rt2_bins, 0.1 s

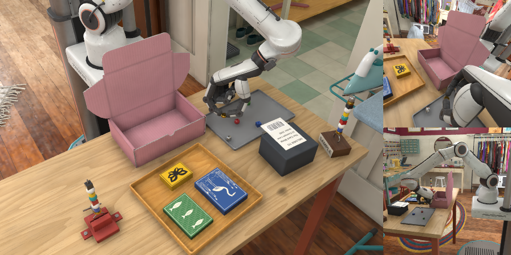R 563 143 58, 19 -28 -94, -83 -56 0, 1, tips 24 48 155, 26 80 158, 9 61 96, -14 57 86, -30 57 78. Base. Camera 1176 -416 782, -59 42 -68, 58 81 0

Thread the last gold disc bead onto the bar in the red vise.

0 133 115 140 128 127 128 255 128 128 128 128 128 128 128 128 128 128 128 128 128 128 128 128 128 128
